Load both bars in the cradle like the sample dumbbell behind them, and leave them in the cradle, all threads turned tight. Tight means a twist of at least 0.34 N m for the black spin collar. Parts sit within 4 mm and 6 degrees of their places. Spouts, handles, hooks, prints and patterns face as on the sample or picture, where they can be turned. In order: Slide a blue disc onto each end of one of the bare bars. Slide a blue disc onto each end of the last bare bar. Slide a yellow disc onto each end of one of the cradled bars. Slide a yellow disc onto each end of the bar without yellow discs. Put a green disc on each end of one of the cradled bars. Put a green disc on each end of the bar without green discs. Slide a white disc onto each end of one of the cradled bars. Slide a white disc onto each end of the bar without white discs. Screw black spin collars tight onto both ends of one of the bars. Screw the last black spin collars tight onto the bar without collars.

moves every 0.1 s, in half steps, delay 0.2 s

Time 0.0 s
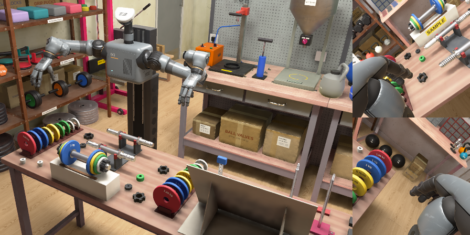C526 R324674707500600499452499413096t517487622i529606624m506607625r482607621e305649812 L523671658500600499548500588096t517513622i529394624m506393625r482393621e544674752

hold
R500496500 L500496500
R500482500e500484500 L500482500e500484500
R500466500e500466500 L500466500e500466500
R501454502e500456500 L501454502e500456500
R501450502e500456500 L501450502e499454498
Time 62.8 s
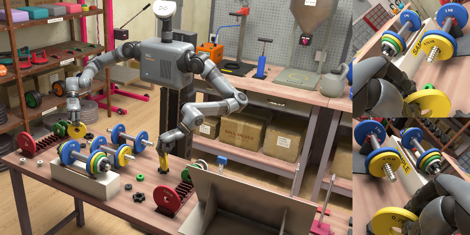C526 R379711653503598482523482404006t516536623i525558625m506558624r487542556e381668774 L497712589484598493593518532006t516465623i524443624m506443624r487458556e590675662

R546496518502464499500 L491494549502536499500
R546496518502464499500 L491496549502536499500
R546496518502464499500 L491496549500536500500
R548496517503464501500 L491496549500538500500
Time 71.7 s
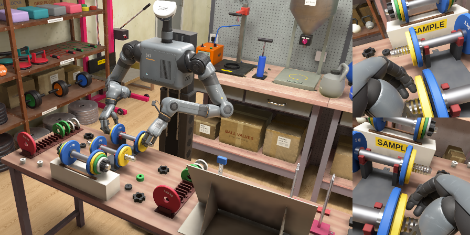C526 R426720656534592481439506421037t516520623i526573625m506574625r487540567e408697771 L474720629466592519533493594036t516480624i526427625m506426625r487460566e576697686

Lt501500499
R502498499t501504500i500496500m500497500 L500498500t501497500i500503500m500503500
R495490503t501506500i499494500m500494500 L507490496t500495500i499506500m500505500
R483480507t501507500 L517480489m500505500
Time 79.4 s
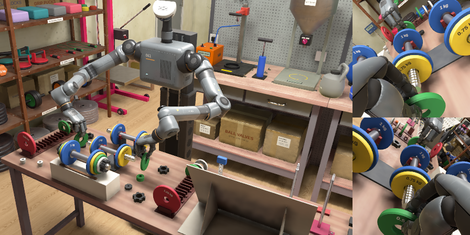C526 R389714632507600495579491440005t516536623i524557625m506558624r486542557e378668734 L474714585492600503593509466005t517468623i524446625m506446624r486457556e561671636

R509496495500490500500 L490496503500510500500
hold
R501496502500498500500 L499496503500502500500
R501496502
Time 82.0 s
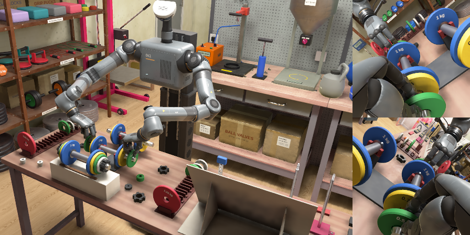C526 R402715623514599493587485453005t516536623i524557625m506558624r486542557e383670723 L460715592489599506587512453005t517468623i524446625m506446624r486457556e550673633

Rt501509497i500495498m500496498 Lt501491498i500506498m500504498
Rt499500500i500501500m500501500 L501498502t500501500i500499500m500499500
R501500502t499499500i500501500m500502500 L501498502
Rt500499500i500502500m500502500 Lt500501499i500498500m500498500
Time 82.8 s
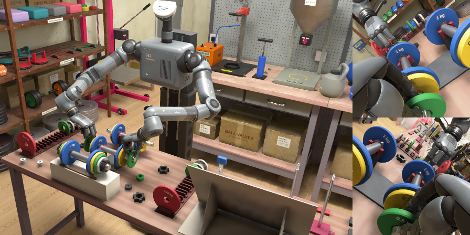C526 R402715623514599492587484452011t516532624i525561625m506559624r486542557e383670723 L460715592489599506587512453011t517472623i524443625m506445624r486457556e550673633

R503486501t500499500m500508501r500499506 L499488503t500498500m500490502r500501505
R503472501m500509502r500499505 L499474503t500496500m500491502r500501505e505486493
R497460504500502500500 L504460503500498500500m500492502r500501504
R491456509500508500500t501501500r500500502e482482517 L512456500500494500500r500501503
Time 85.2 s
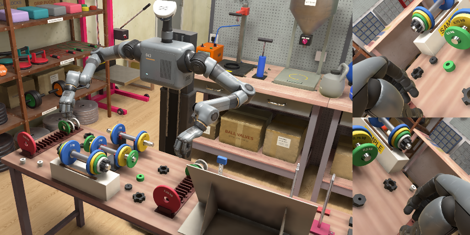C526 R363708670497598481486481403018t517530623i525564625m506564624r487540566e384657789 L519708583486598487574519564017t517470623i525437624m506436625r487460566e600667673

R466522533500534500500 L544522489500466500500
R470528524500532500500 L534528488500470500500
R480526513500524500500 L522526490500478500500
R488518507501514502500 L512518493500486500500
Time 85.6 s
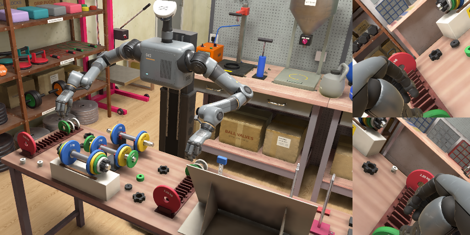C526 R355711678492598481461480410018t517530623i525564625m506564624r487540566e392665795 L530712581489598483555520581017t517470623i525437624m506436625r487460566e600673682

R495508503 L505508497
hold
L500500500
hold
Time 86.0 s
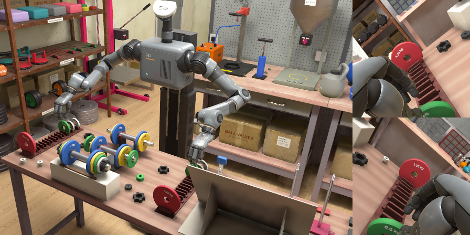C526 R352714679490598482453480414018t517530623i525564625m506564624r487540566e396671795 L533715580490598482547520586017t517470623i525437624m506436625r487460566e597677685

hold
hold
L500500500
R499500498 L499500498
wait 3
R500508500499500498500 L501508502498498501500
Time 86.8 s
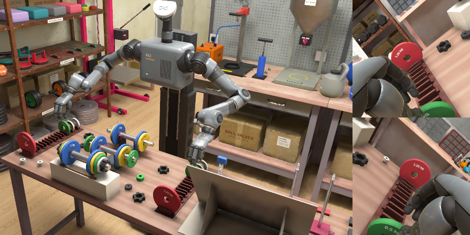C526 R352715679490598482453480414018t517530623i525564625m506564624r487540566e396671795 L533715580490598482547520586017t517470623i525437624m506436625r487460566e597678685

R502518499 L501518502
R501528497 L500528500
R501532497 L499532498
R500530500 L500528500
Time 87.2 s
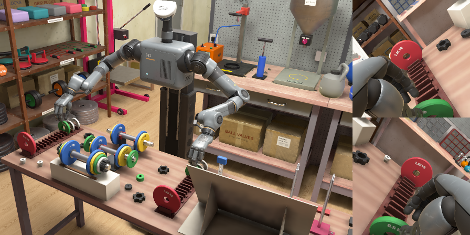C526 R352717679491598482453480414018t517530623i525564625m506564624r487540566e396672795 L533717580490598481546521586017t517470623i525437624m506436625r487460566e596679686

R501522502 L500522500
R501512502 L498510501
R500504500
hold
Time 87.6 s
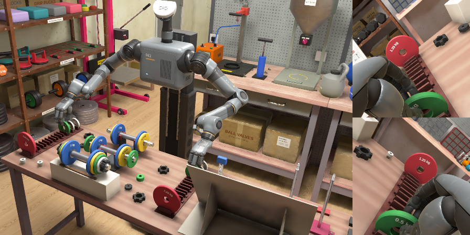C526 R352723679490598482453480414018t517530623i525564625m506564624r487540566e398675794 L533724580490598481547521586017t517470623i525437624m506436625r487460566e595681687

hold
Rt500501500i500496499m500498500 L502502499t500498500i500502500m500503500
R500502500t500503500i499494499m500495500 Lt500496500i500504500m500505500
L500502500t500496500m500505500
Rt500503500i500496500m500495500 Lt500501500i500504500m500505500
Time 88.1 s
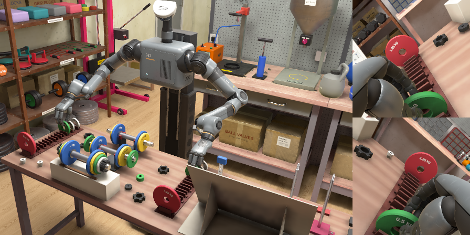C526 R352723679490598482453480414016t517531623i525562625m506563624r487540566e398675793 L533724580490598481546521586015t517469623i525438624m506438625r487460566e595681687

Rt500503500i500496500m500495500 Lt500501500i500504500m500506500
Rt500499500i500501500m500499500 Lt500501500i500504500m500500499
Rt501512496i500495498m500495497r500500499 Li500504500m500499499
Rt503525490i499489495m500489494r500500497 Lt500499500i500502500m500501499
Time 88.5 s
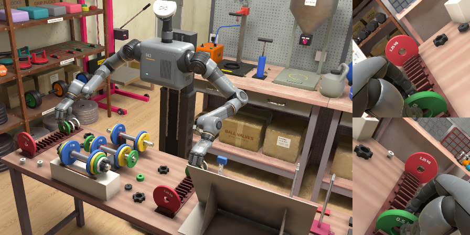C526 R352723679490598482453480414009t517532624i524558625m506558625r487540566e398676793 L532724580490598481547521586010t517469624i524442625m506443625r487460566e595681687

Rt504533484i499484493m500485491 Lt501486496i500506498m500508498r500500499
R500496500t504531485r500500497 L501498502t503473490i499512495m500514494r500500497
R500488500t504531485i499484493m500484491r500500497 L501490502t505464484i499517492m500517491
R500474500i499483493m500484492r500500497 L500476500t505466484r500500497
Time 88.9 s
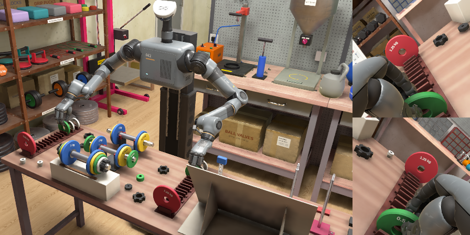C526 R352724679491598482453480414006t517535622i524557624m506557624r487540564e398676793 L532724580490598481546521586007t516468623i524444625m506444624r487460566e595681687

R502458499r500500497 L497458499t505466484i499517492m500517491r500500497
R506448499498498501500 L493450504498502501500r500500497
R520460491498490501500r500501497 L480462513500510500500m500518490r500500497
R539478480500484500500 L463474520500516500500
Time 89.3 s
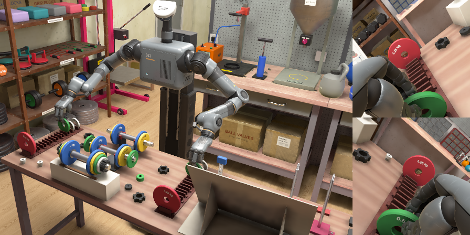C526 R353718678491598482453480414005t517535622i524557624m506557624r487540560e397674794 L532719580490598482547521586005t516466623i524445624m506445625r487460562e596680686

R558488468500476500500 L444486531500524500500r500499497
R570492461500468500500t505531485r500501499 L433492540500530500500
R570494466500464500500 L435496543500536500500
R563496474502464499500 L444494540499536498500r500499499
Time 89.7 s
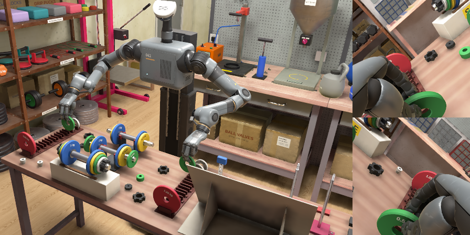C526 R363714673493598481466480408005t517535622i524557624m506557624r487541557e394670794 L522714585488598483559521578005t516467623i524445624m506445624r487459558e597677684

R558496481502464499500 L454494537500536500500
R550496486500464500500 L462496535502538499500
R545496491500462500500 L468496534502538499500
R544496492500462500500 L471496534500536500500
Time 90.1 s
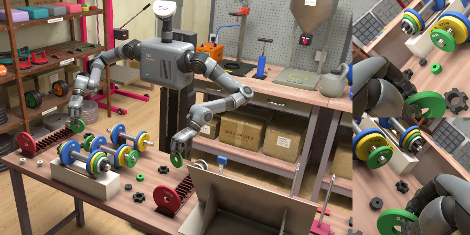C526 R376714668498598481492481402005t517535622i524557624m506557624r487542557e388665790 L511714593485598487578520560005t516467623i524445624m506445624r487458557e600671678

R541498496502464499500 L475496532500536500500
R537496497502464499500 L478496531500536500500
R536496498501464502500 L479496528500536500500
R535496497501462502500 L480498530502538499500
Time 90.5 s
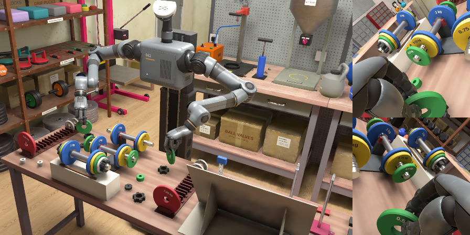C526 R386714666503598482519482404005t517535622i524557624m506557624r487542557e381655786 L504714601483598492591519536005t516467623i524445624m506445624r487458557e601663672

R535498497502462499500 L480496530502538499500
R536496498502464499500 L478496531500536500500
R537498497502464499500 L478496531499536498500
R537496497502464499500 L480496530501536497500
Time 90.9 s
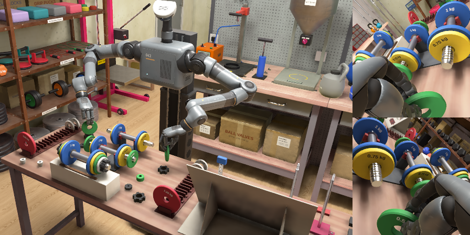C526 R393714665507599484545483413005t517535622i524557624m506557624r487542557e377651781 L499714607483598497598518509005t516467623i524445624m506445624r487458557e600660666

R537496497502462499500 L480496530502536499500
R537496497500462500500 L480496530502536499500
R537496497500464500500 L480498530502536499500
R535498497503466501500 L480498530500536500500
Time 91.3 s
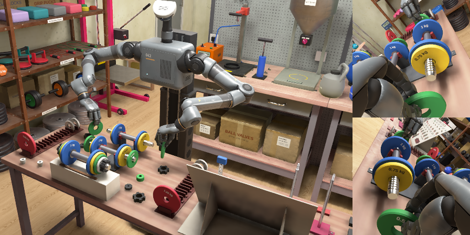C526 R401714665511599488568484428005t517535622i524557624m506557624r487542557e376655775 L495714614484599502597516483005t516467623i524445624m506445624r487458557e596662660

R530498497503470501500 L482496526499532498500
R524496498500474500500 L486496519499524498500
R518496499500482500500 L490496515500516500500
R512496500500490500500 L494496510500510500500
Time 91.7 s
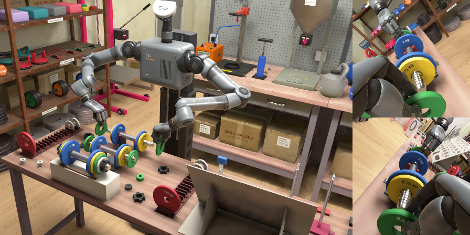C526 R409714664513599492583485447005t517535622i524557624m506557624r487542557e375660767 L491715619486599506590515459005t516467623i524445624m506445624r487458557e591665655

R505496502500496500500 L498496505500506500500
hold
hold
hold
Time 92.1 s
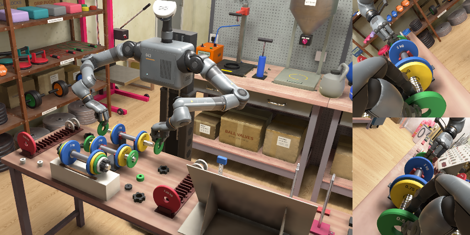C526 R411714664513599493587485453005t517535622i524557624m506557624r487542557e375662764 L489715621487599507587515452005t516467623i524445624m506445624r487458557e588666653

hold
hold
L502496503
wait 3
R506500499500498500500 L495500503
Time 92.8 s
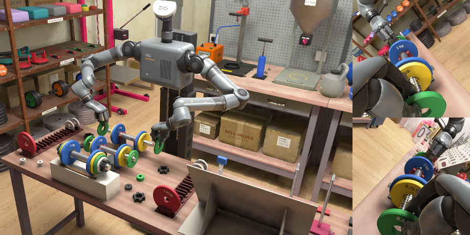C526 R411714664513599493587485453005t517535622i524557624m506557624r487542557e375662764 L490715621487599507587515453005t516467623i524445624m506445624r487458557e589666653

R514502497 L486502508
R521502493499496498500 L480502513499502498500
R525502488 L475502516
R525500488 L474500515
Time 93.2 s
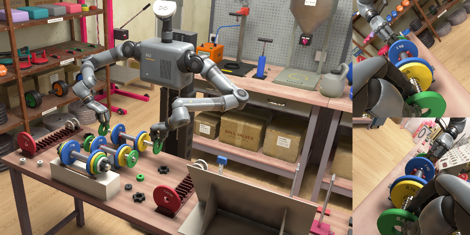C526 R413715663514599493587485454005t517535622i524557624m506557624r487542557e375662763 L488715622487599507587515453005t516467623i524445624m506445624r487458557e588667652

R524498489 L477496515
R524496489497500499500 L478496514
R524496489496498497500 L477496515501500502500
R520498491497498495500 L482498512502500503500
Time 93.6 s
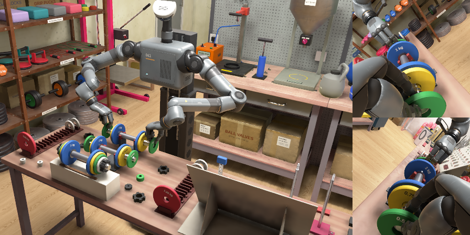C526 R417715661514599493588484455005t517535623i524557624m506556624r487542557e376665760 L482716625488599507587514452005t516467623i524445624m506445624r487458557e585669651

R514498492497500495500 L488496507503500505500
R508498498 L493496504t506466484m500518489r500499499
hold
hold
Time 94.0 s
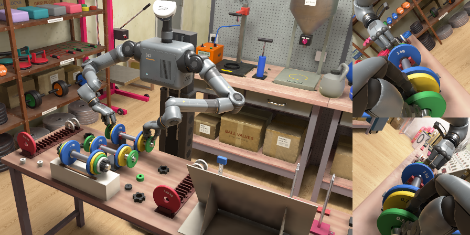C526 R421715658517598491587480456005t517535623i524557624m506556624r487542557e377667758 L478716627485599509586517452005t516467623i524445624m506445624r487458557e583671650

hold
R503500501t502517494i499491497m500493496 L501500502t502481494i499509497m500509496
R503502501t499500500i500499500m500499500 Lt499500500i500501500m500501500
Rt500499500i500501500m500501500 L501500502t500501500i500499500m500499500
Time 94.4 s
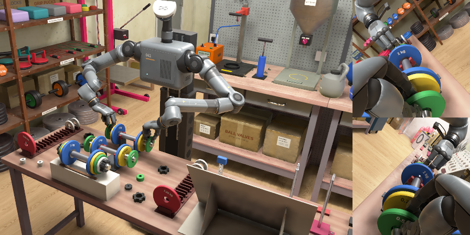C526 R422715658517598490587480455005t517535623i524557624m506556624r487542557e377667758 L478716627485599509586517452005t517467624i524445624m506446624r486457556e583671650

Rt500499500i500502500m500502500 Lt500501500i500499500m500498500
Rt500499500i500502500m500503500 L500502500t500501499i500498499m500497499
R503502501502500499500t500499500i500503500m500504500 Li500497500m500497500
Rt500498499i500503500m500506500 Lt500503499i501494500m500491500r500502504
